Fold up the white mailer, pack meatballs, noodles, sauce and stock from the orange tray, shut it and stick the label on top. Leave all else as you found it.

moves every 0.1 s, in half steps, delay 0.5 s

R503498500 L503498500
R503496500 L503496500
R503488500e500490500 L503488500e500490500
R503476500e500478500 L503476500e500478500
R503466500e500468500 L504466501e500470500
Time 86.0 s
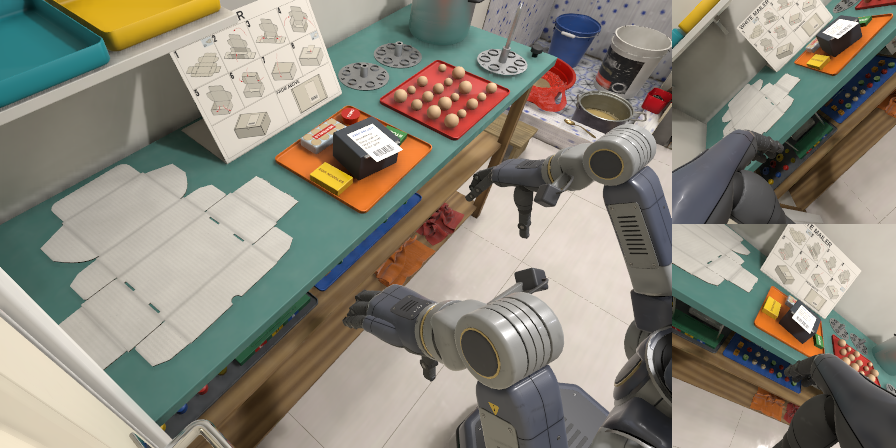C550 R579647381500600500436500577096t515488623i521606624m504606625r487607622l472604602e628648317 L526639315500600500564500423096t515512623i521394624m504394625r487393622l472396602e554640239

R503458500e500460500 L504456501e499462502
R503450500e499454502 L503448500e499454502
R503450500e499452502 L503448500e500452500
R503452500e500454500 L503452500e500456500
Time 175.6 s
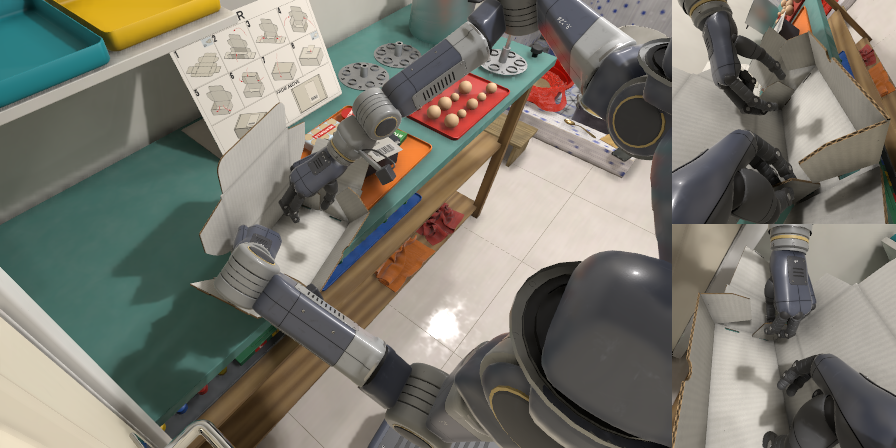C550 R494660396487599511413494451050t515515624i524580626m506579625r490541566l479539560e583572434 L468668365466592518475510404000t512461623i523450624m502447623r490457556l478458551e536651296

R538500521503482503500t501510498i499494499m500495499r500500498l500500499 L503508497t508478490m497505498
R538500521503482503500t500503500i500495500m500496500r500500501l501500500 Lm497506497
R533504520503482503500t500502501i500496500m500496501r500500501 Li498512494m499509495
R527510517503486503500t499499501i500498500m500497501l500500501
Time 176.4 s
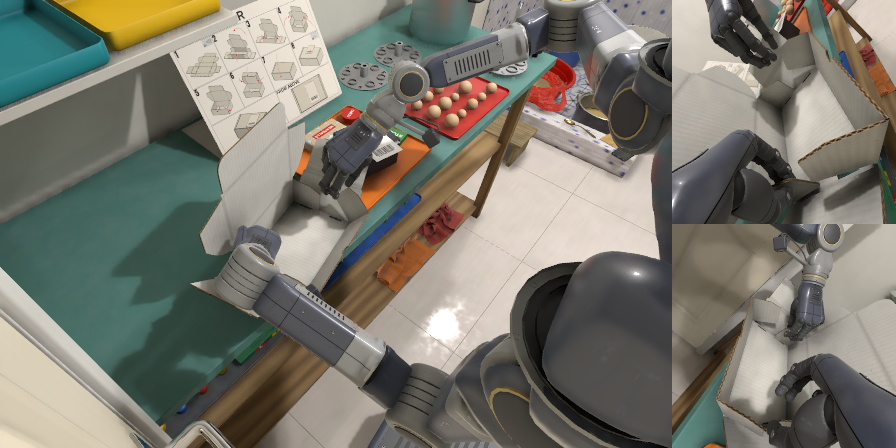C550 R510656406478597511432493427030t516525624i524569625m506571625r490540566l479539559e608586439 L468668364466592518475510404000t512460622i521449624m506446624r490457556l478458551e536651296

R493534502t500494502i500502501m500501501r500500501l500500501e490522497
R493530502
R497518500
Ri500501500
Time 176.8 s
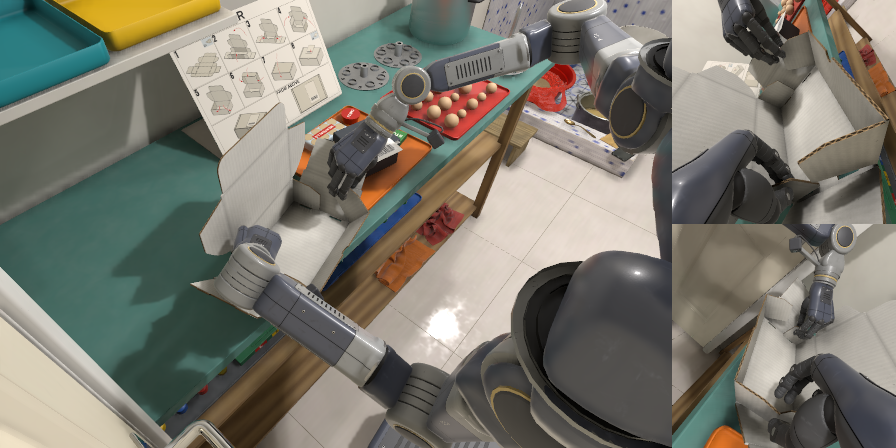C550 R510661408478597511435494425020t515531623i523565625m506567624r490540565l479539559e609590438 L468668365466592518475510404000t512460622i521449624m507447624r490457556l478458551e536651296

hold
Rt500505500i500495500m500496500 Lt511478490i499512494m498510495
Rt500506500
Ri500494500m500495500
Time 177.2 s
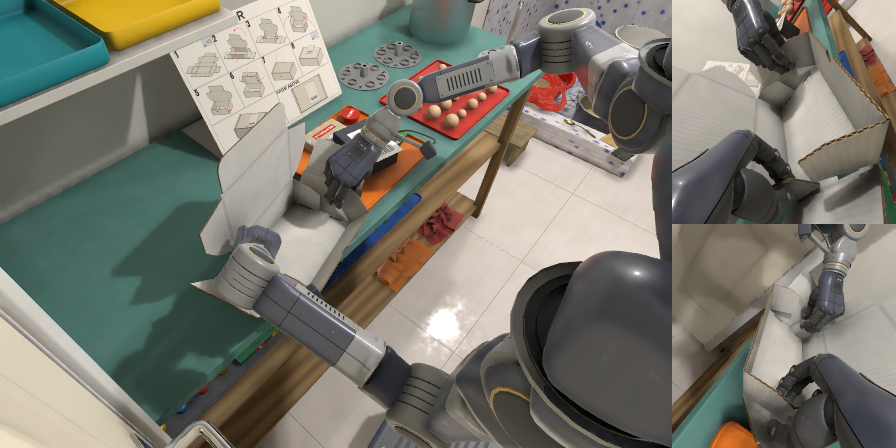C550 R509668409478597511435494424026t515526624i523567626m506567625r490540566l479539559e607594438 L468668365466592518475510404000t512460623i521449624m507446624r490457556l478458551e536651296

Rt500505500i500494500m500495500 Li496513494
Rt500504500i500494500m500495500
Rt500505500i500494500m500495500
Rt500505500i500494500m500495500 Lt511478490i501511495m500511494
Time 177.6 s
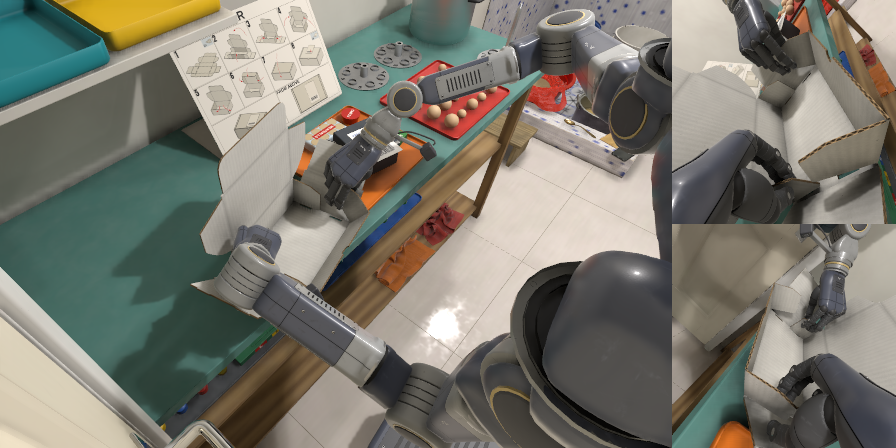C550 R509668409478597511435494425019t515530625i524564626m506565625r490540566l479539559e607594438 L468668365466592518475510404000t513460623i524450624m506446624r490457556l478458551e536651296

Rt500505500i500494500m500495500
Rt500505500m500495500
Rt500500499i500499499m500495500
Rt500509496i498493497m500498498r500500499l500500499 Li498512494
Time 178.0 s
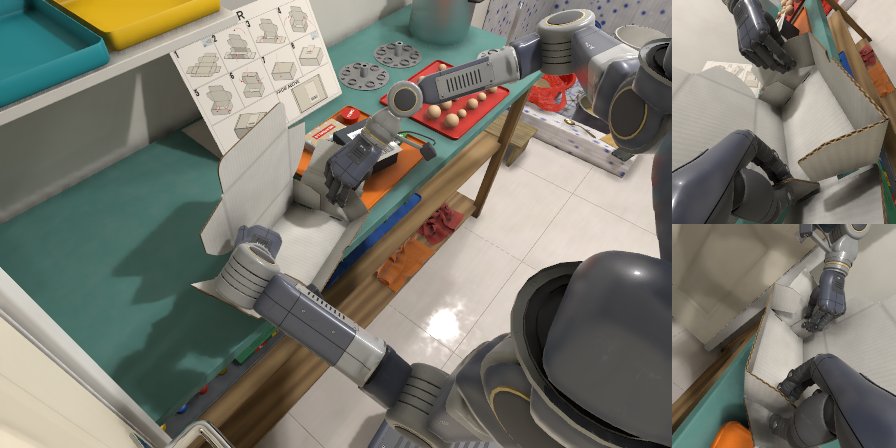C550 R509668409478597511435494425007t515535625i524557626m506559625r490540566l479539559e607594438 L468668365466592518475509404000t512460623i518449624m505446624r490457556l478458551e536651296

Rt501518493i497489496m500495496r500500497l500500497
Rt502525490i497487495m499493495l501500497
Ri497486495r500500497
Rt502522491i496486494r500500497l501501498
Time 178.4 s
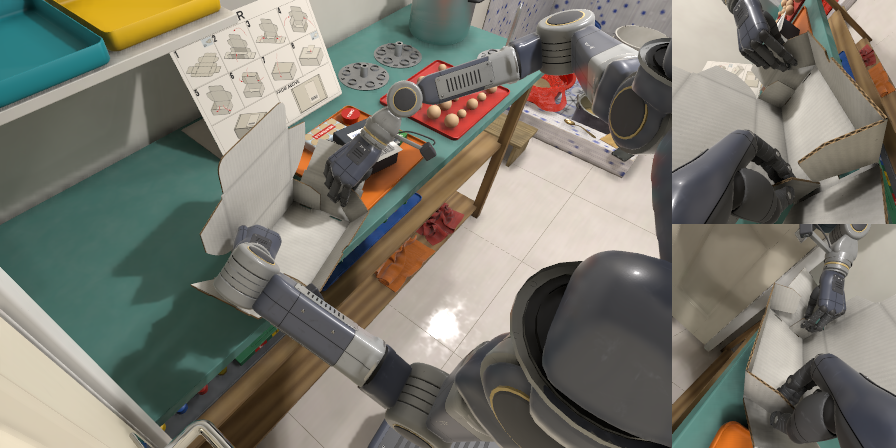C550 R509667409478597511435494425001t515537625i524554626m506552625r490540566l479539559e607594438 L468668365466592518475510404000t513460623i522449624m506446624r490457556l478458551e536651296

Rl501501498
Rr500500497l500500498
Rl500500498
Rr500501497l500500498
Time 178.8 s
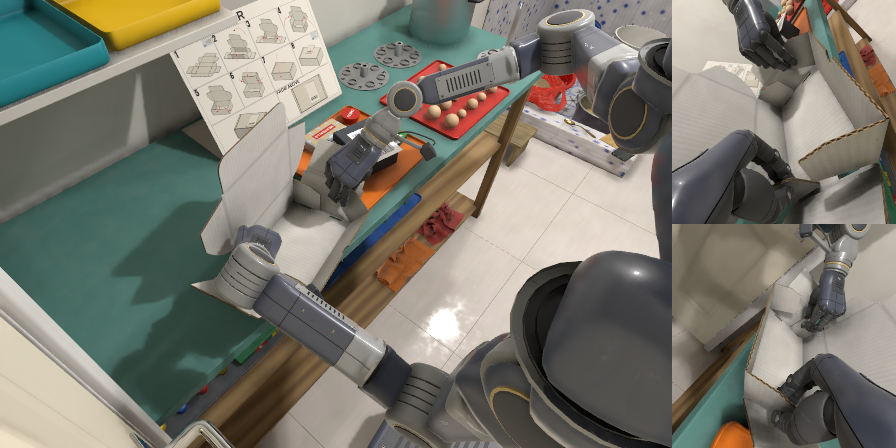C550 R509668409478597511435494425000t515540624i525553626m506552624r490540563l479539557e607594438 L468668365466592518475510404000t513460623i521449624m506446624r490457556l478458551e536651296

R500498500
Rr500501498l500501498
R500500500
hold
Rr499501499l500501499
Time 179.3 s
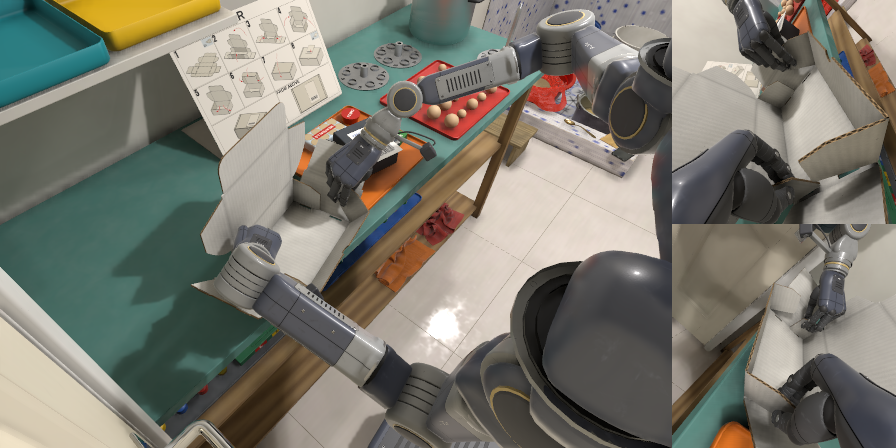C550 R509668409478597511435494425000t515540624i523553626m505552624r490540559l479540553e607594438 L468668365466592518475510404000t513460623i521449624m506446624r490457556l478458551e536651296

hold
R494502501500500497500
R483506499495500491500
R475510495491500485500
R474514497493500484500
R477518497494500485500
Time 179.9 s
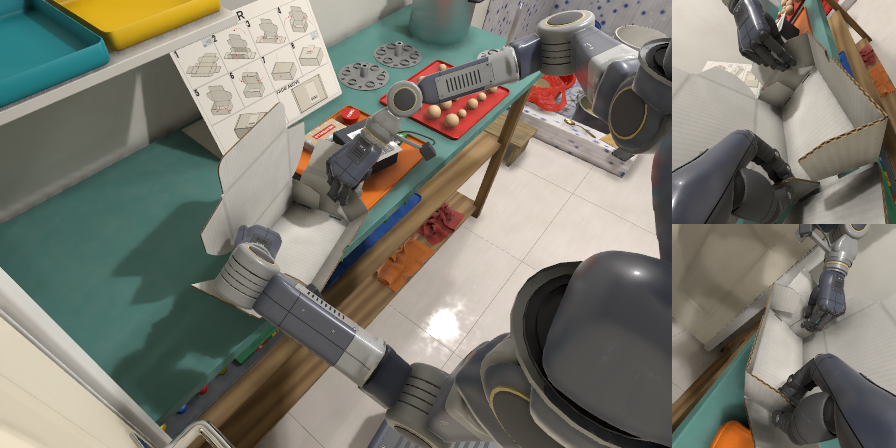C550 R509668409478597511435494425000t515540624i523553626m505552624r490542556l478542551e607595438 L468668365466592518475510404000t513460623i521449624m506446624r490457556l478458551e536651296

R481518498493500486500
R486518499493500486500
R489520501493500489500
R493516502497500495500
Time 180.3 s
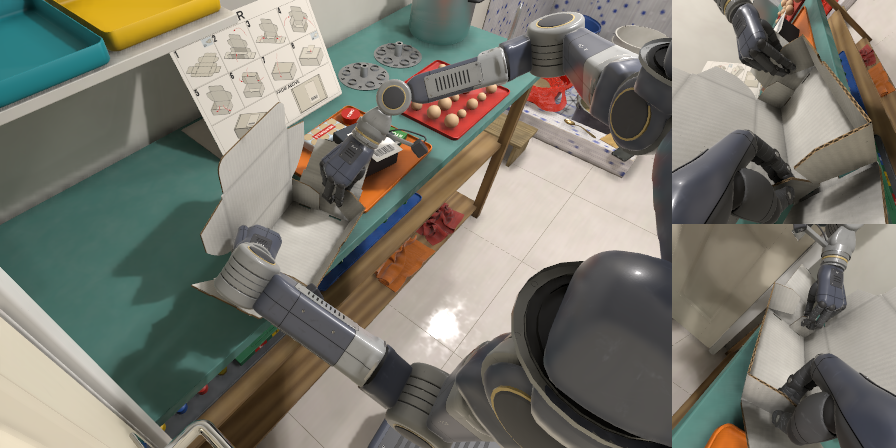C550 R505669409486599506434496425000t514540624i522552626m505553624r490542556l478542551e599596437 L468668365466592518475510404000t513460623i521449624m506446624r490457556l478458551e536651296

R497510503500500497500t505521491i499490495m500489494r500501500
R500510503
hold
hold
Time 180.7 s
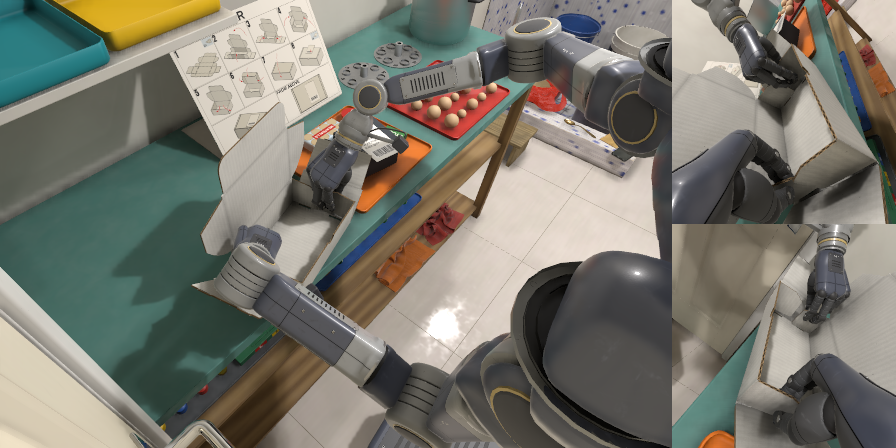C550 R502673409497600501434499425000t513540624i522551625m505554625r490542556l478542551e590598434 L468668365466592518475510404000t513460623i521449624m506446624r490457556l478458551e536651296

L501506498t506489496i500506497m500506497
Rt506521491i496491497 L501504498t500499500i500501500m500501500
L501502498t500501500i500499500m500499500
L501498498
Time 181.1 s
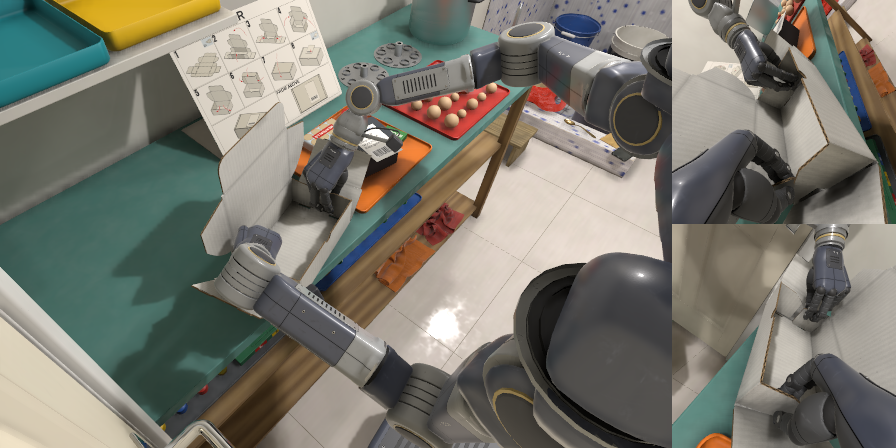C550 R501673409498600500434499425000t513540624i525550625m507554625r490543555l478542550e590599434 L468668365466592518475510404000t513460623i521449624m506446624r490457556l478458551e536651296

L504486495t501501500i499498500m500498500
L506470492t501499500i500499500m500500499
L509462492t501509500i500490501m500491500r500501502l500501502
L509462492t502507501i501493501m500495501r500500503l500502504
L508466491t502514501i502486501m500487502r500501503l500501503
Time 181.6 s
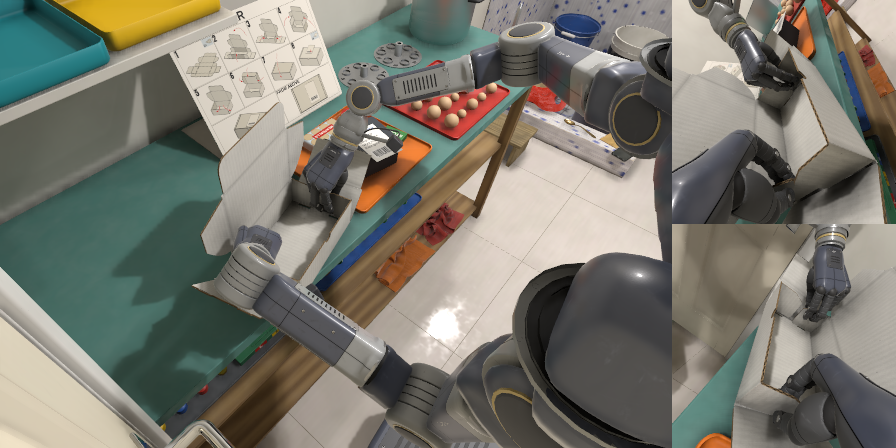C550 R501673409498600500434499425000t513540624i523551625m507554625r490543555l478542550e590599434 L468668364466593518475509404001t512462623i521447624m506445624r490457556l478458551e536651296

Rt507521491m498488493 L507468488500498497500t501504501i502494501m500495501r500502507l501501505
L505472481501486493500t500510500i501488500m500489500
L503476474503474487500t500512500i501487500m500487500r500501505l501501504
L504480470504468485500l500500502
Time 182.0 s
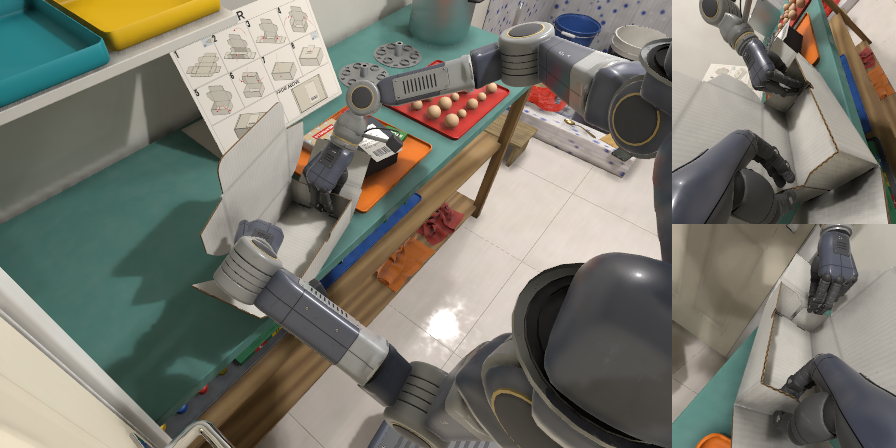C550 R501673409498600500434499425000t513540624i523551625m507554625r490543555l478542550e590599434 L470661363466592518475509404014t514468624i521440625m506438624r490458558l478459553e535651297

Rt508522491m501489494 L502482466504468485500i500494500
L502482466504468483500l500500501
L504482467504468483500i500499500
L504480467503468484500
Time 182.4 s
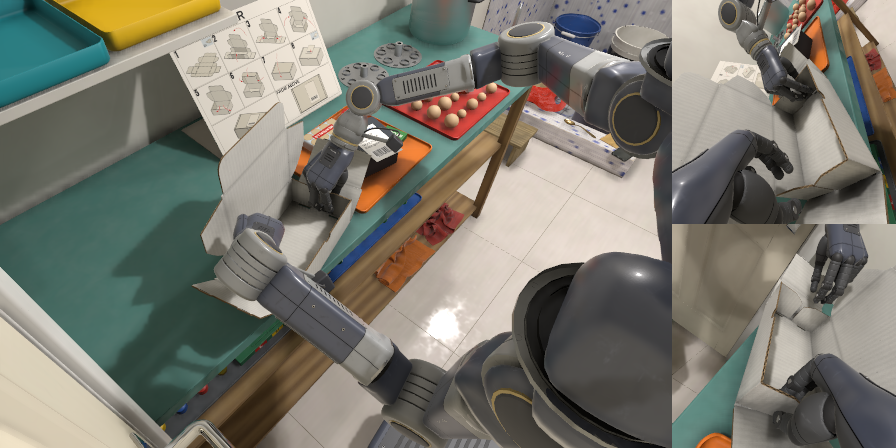C550 R501673409498600500434499425000t513539624i523550625m504554625r490543555l478542550e590599434 L471655359470594515486512402039t515480624i523426626m506426625r490460565l479461558e535651297

L503480468503470484500
L501482467503470484500
L502482466504468485500
L505482465504468485500
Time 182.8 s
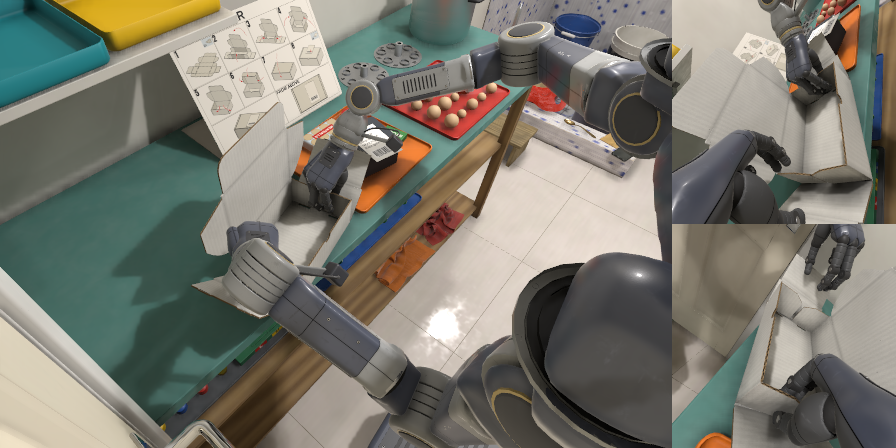C550 R501673409498600500434499425000t514539624i523550625m504554625r490543555l478542550e590599434 L472650351478597512512515402051t515486624i523420626m506420625r490460566l478461559e538652295

L502482466503468484500
L498486465503470484500
L496492463503470484500
L487502459503468484500
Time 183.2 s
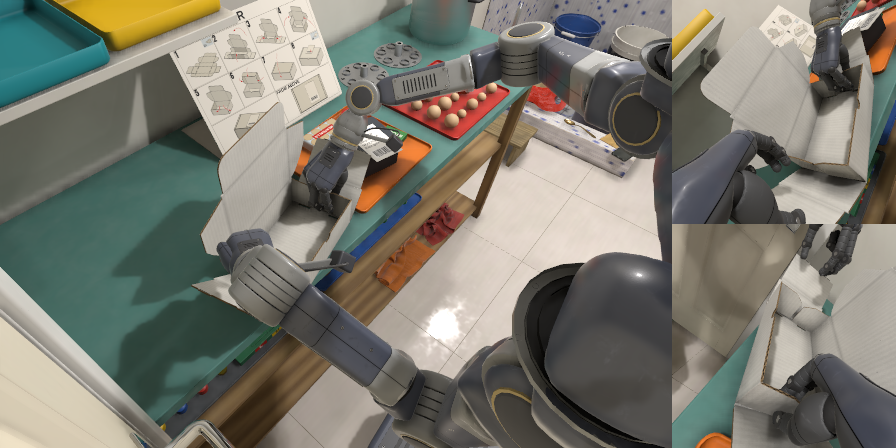C550 R501673409498600500434499425000t514539624i523550625m504554625r490543555l478542550e590599434 L474646343487599511537515409052t515487624i524420626m506420625r490460566l478461560e539652294

L480514455503468484500
L477522453504470485500e506500499
L476524454504470485500e507500498
L479530462503474487500
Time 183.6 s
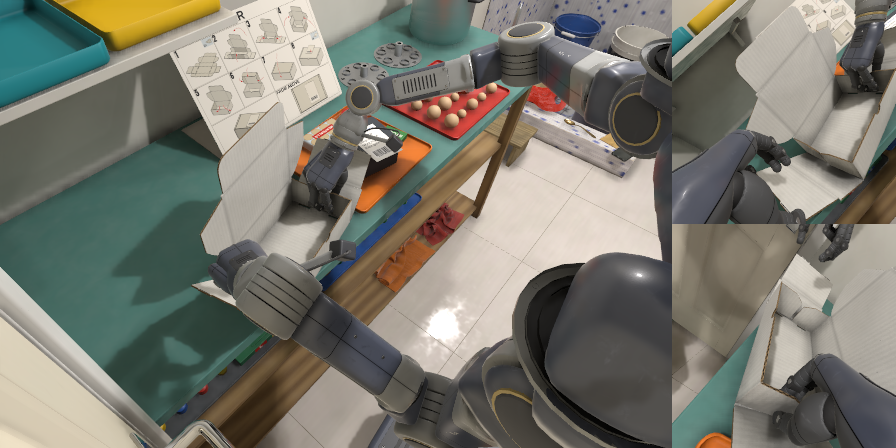C550 R501673409498600500434499425000t514539624i523550625m504554625r490543555l478542550e590599434 L474643336496599512560512421052t515487624i524420626m506420625r490460566l478461560e538652294

L486538473502482491500
L493546486501490496500
L500548497
L502530501
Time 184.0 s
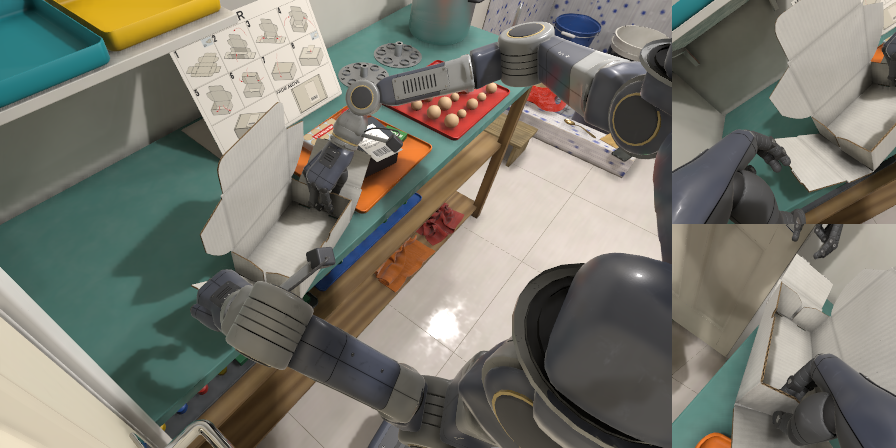C550 R501673409498600500434499425000t514539624i523550625m504554625r490543555l478542550e590599434 L470647325505599516578506438052t515487624i524420626m506420625r490460566l478461560e539652293

hold
hold
hold
hold
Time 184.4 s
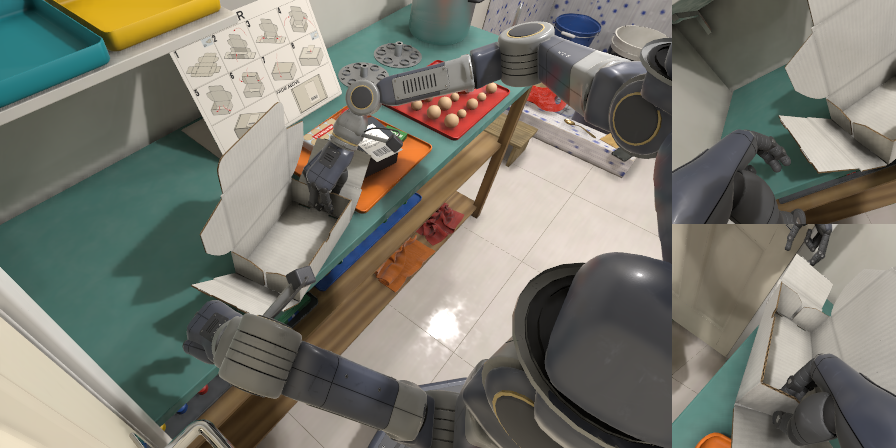C550 R501673409498600500434499425000t514539624i523550625m504554625r490543555l478542550e590598434 L468657322508598517584503446052t515487624i524420626m506420625r490460566l478461560e545654287

L508492522502510501500
L517482542502522504500
L517476542501528506500
L512474536503532505500
L509478530506534505500
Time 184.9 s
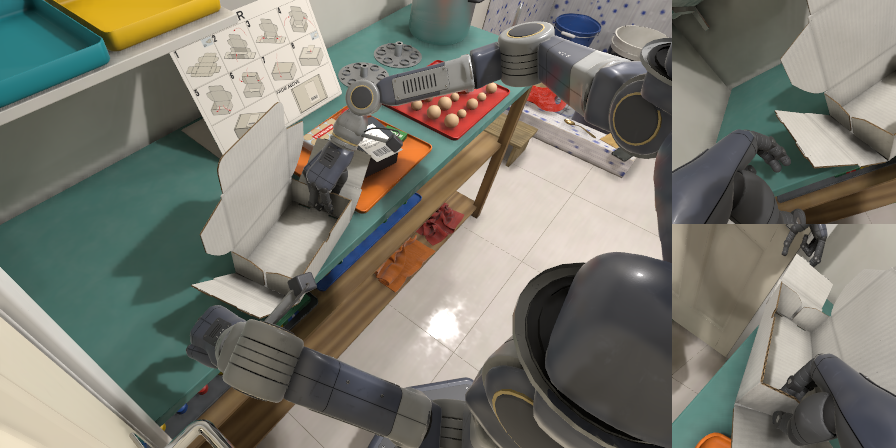C550 R501673409498600500434499425000t514539624i523550625m504554625r490543555l478542550e590598434 L468658322508598517584503446052t515487624i524420626m506420625r490460566l478461560e545654286

L507486526506534505500
L505494525507534504500
L504498524510534503500
L504498524512534505500
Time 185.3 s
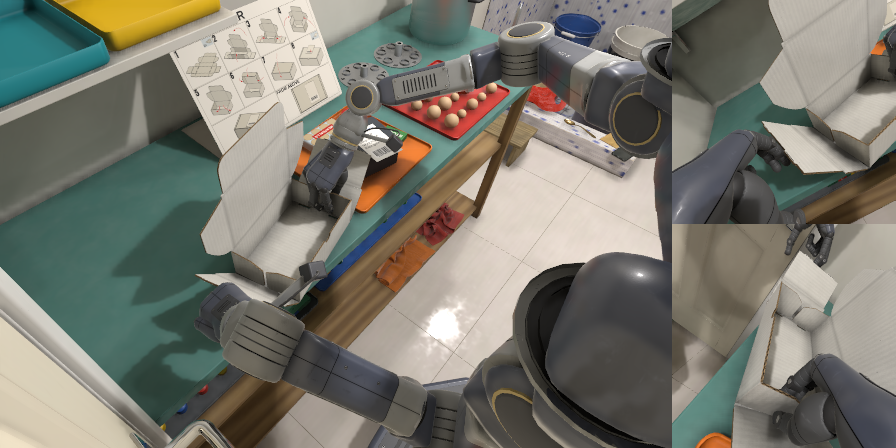C550 R501673409498600500434499425000t514539624i523550625m505554625r490543555l478542550e590598434 L471653331508598517571507430052t515487624i524420626m506420625r490460566l478461560e542653290

L504500524510534503500
L504500527512534505500
L506498528513532506500
Rt508522491m501488493 L504498529513532506500
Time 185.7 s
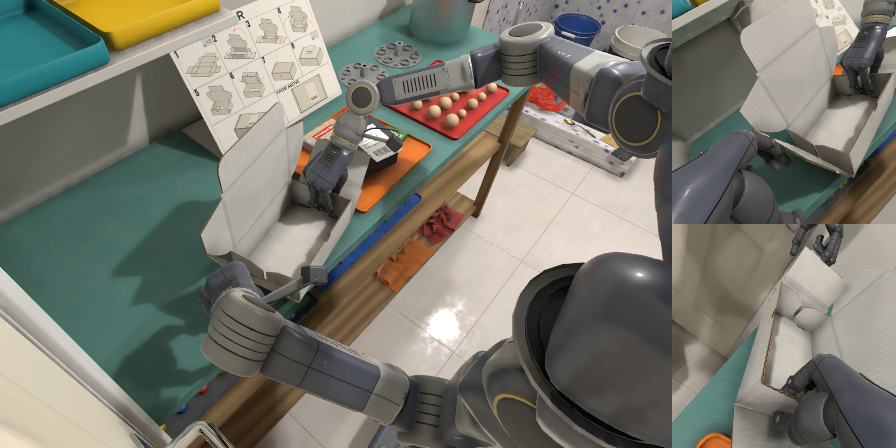C550 R501673409498600500434499425000t514539624i523550625m505554625r490543555l478542550e590598434 L472651337509597521550514414052t515487624i524420626m506420625r490460566l478461560e537652294

L504500529512532505500i501499500
L504500529512532505500
L504502527513532506500
L506506528515532507500
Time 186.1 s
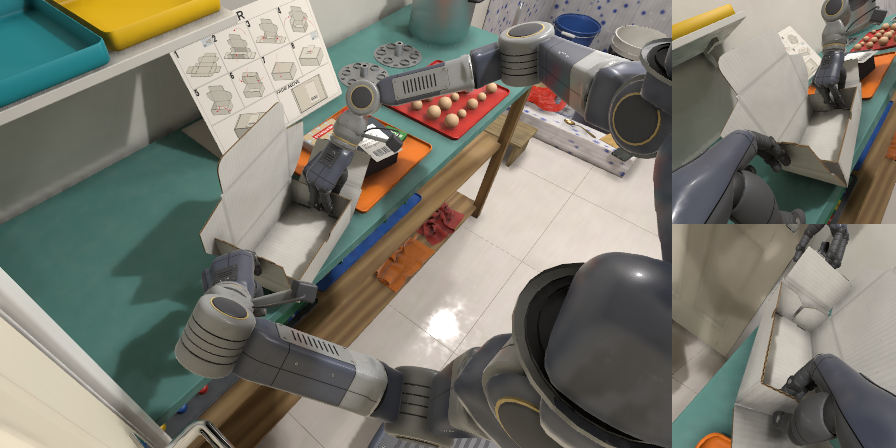C550 R501673409498600500434499425000t514539624i523550625m505554625r490543555l478542550e590598434 L473651343512596527525524406052t515487624i523420626m506420625r490460566l478461560e533650297

Rt508522491m497487493 L504510529514530509500
L504512529514530509500
L506512531514532509500i500497500e481488520
L507518532513528506500
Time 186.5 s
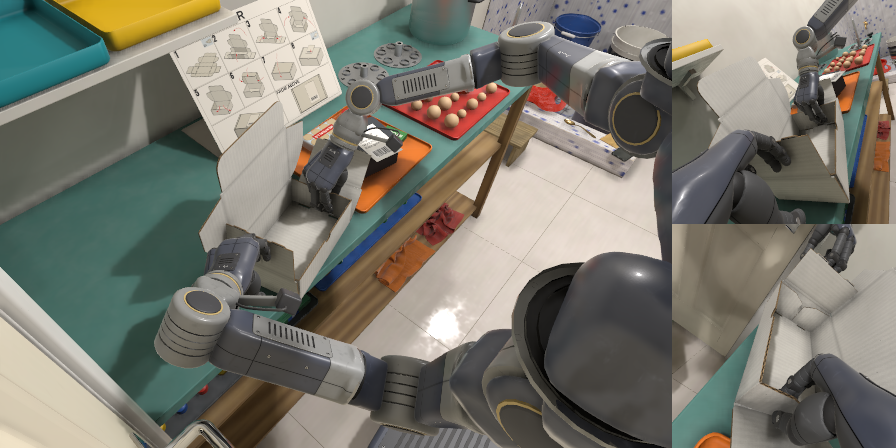C550 R501673409498600500434499425000t514540624i523550625m508554625r490543555l478542550e590598434 L474651350515593533500533406052t515487624i524420626m506420625r490460566l478461560e528648300

L507524532513524506500i500494500
L507528526512518505500
L508528522510510500500i500495500
L505518512506504499500i500499500
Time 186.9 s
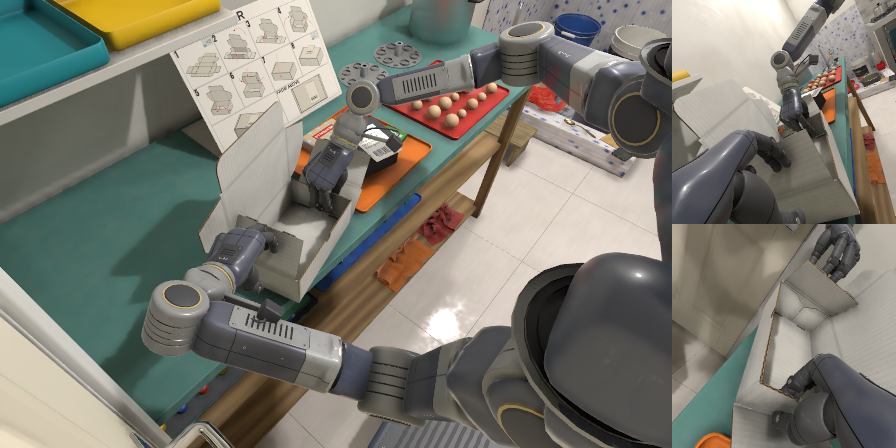C550 R501673409498600500434499425000t514539624i523550625m506554625r490543555l478542550e590598434 L475653356518590539475542413050t515487624i524423625m506420625r490460566l478461560e524646303

Li500502500m500498501
Lm500498501
Li500502500m500498501
L502504501t500501500i500500501m500497500
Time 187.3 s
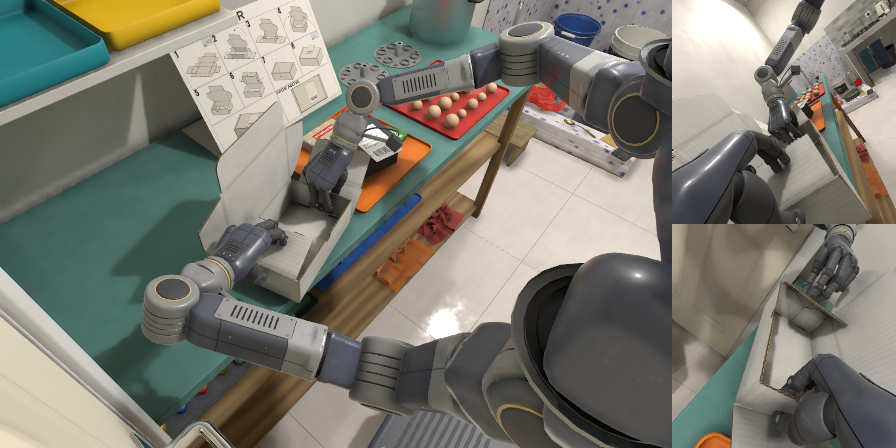C550 R501673409498600500434499425000t514539624i523550625m506554625r490543555l478542550e590599434 L476658363522587545462550422052t515487624i524417625m506421625r490460566l478461560e523645305

L502514501500500500500m500497500
L503522503t500499500i500501500m500499500
L502520504488500505500t501494500i500503499m500503500l501500499
L503514505474500512500t501486498i500507499m500508499r500499498l501500498
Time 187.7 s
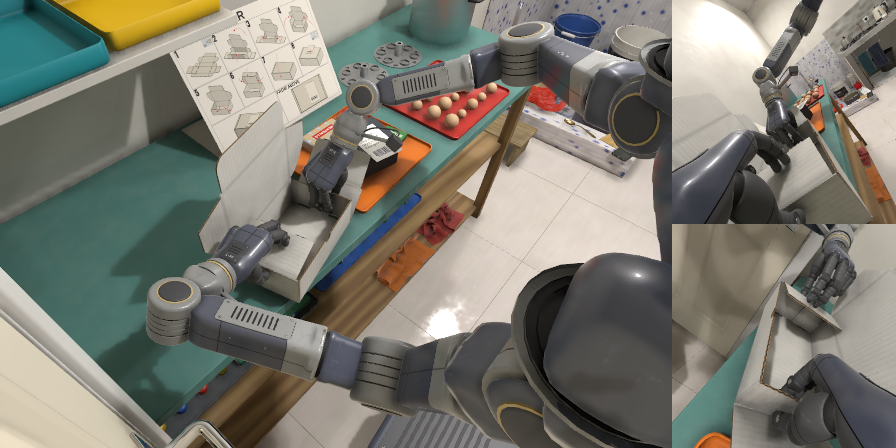C550 R501673409498600500434499425000t514539624i523550625m506554625r490543555l478542550e590599434 L476659363522586545462550422052t515487624i524419625m506420625r490460566l478461560e523645304

L503510505468500517500t501493500i500503500m500505500r500500497l501500497
L502508507468500517500t500494500i500503500m500505500r500500497
L502508507469500516500
L503508505469500516500t500494499i500503500m500504500
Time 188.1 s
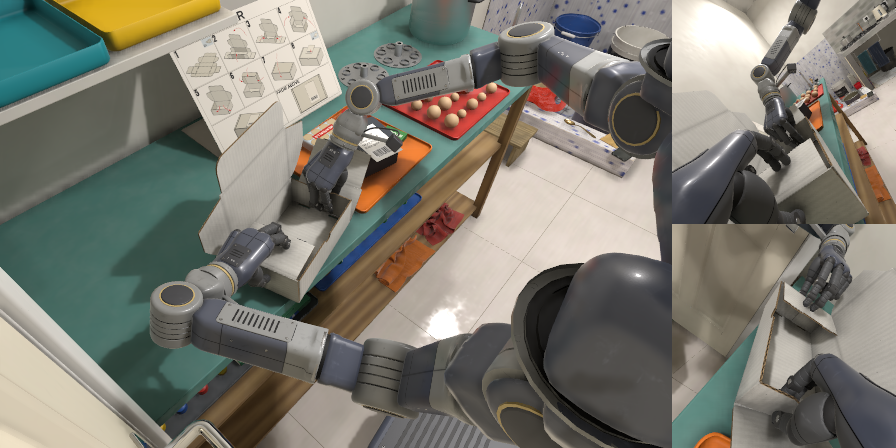C550 R501673409498600500434499425000t514539624i523550625m506554625r490543555l478542550e590598434 L477663363521588542461547421051t515486624i524420625m506419625r490460566l479461559e524646304

L502508504468500517500t500493499i500503500m500504500r500499500
L503508503466500516500
L503508503469500516500t500494499i500503500m500503500
L502508501469500516500t500493499m500503500
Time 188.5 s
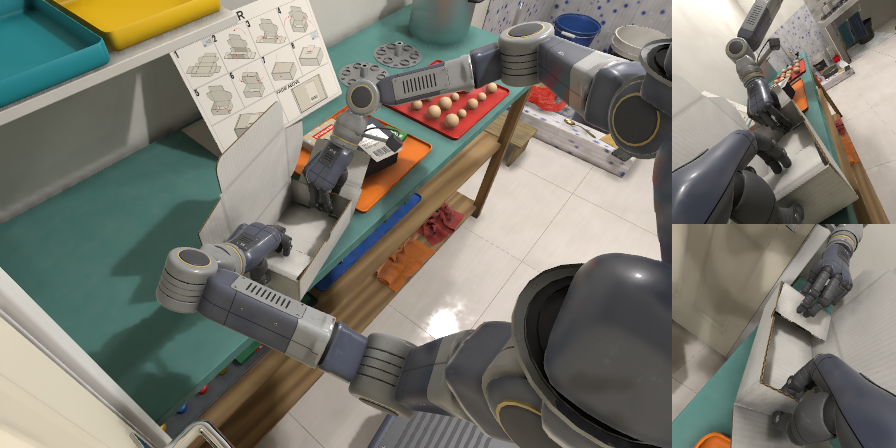C550 R501673409498600500434499425000t514539624i523550625m506554625r490543555l478542550e590599434 L477665364509598520457522412043t515481624i524424625m506424625r490460563l479461556e523645305

L500506500472500516500t501492499i500503500m500503500r500500499
L500506500474500512500t501491499i500503500m500504500l500499499
L502506501478498511500t501491498i499504499m500505499
L502504501481500510500t501490498i499505499m500506499r500500499
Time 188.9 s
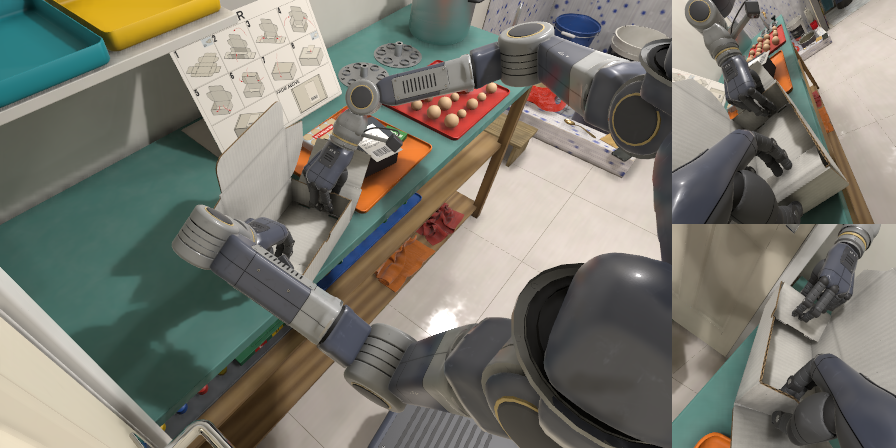C550 R501673409498600500434499425000t514539624i523550625m506554625r490543555l478542550e590599434 L476666363497600495456494410036t515478624i524427625m506427625r490459563l479461556e522643308

L500504500482500509500t501489498i500505499m500506499
L500504500482500509500t501488498r500499499l500500499
L502504501482500509500t501487497i500504500m499506499r500499499
Ri499492497 L502506501482500509500t501486496i499504499m499506498r500499499
